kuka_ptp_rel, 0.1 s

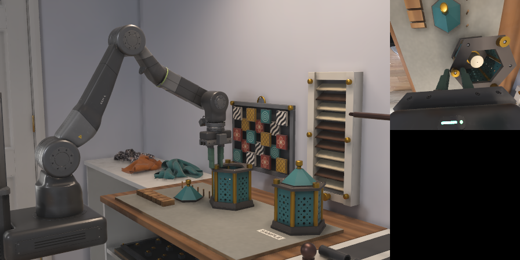R joints 3 41 76 0 63 -96, 598 -95 991, 0 0 -100, 100 5 0, 27. Torso joints 484. Base. Camera -364 -1486 1325, 53 84 -12, 85 -53 -1

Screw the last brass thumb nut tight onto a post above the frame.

PTP_REL {A1 0.03, A2 -0.17, A3 0.17, A4 0.04, A5 -0.18, A6 -12.09}
